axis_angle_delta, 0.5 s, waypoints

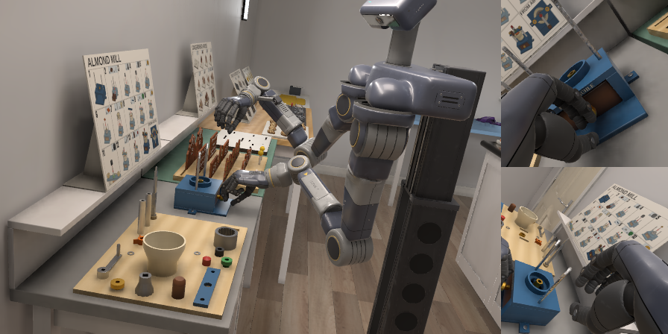R 471 -283 216, 22 48 -85, 31 79 53, 20, tips 15 30 124, 21 64 125, 4 64 125, -12 65 122, -28 67 109. L 417 -117 34, 47 0 -88, -88 1 -47, 10, tips 15 -34 125, 23 -59 125, 6 -59 125, -10 -40 66, -21 -39 59. Base. Camera 272 1210 549, 7 -95 -29, -99 -11 13

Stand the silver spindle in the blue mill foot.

right position: 0.0 0.0 0.0; gripper: 2.0; thumb: 0.0 0.0 0.0; index: 0.0 0.0 -0.1; middle: 0.0 0.1 -0.1; ring: 0.0 0.0 0.0; little: 0.0 0.1 0.0
left position: -3.2 3.9 7.6; rotation: -0.05 0.84 -0.54 18.5; gripper: 1.1; thumb: 0.0 0.0 0.0; index: 0.0 0.0 0.0; middle: 0.0 -0.1 0.1; ring: 0.0 0.0 0.0; little: 0.0 0.0 0.0
base: 0.0 0.0 0.0
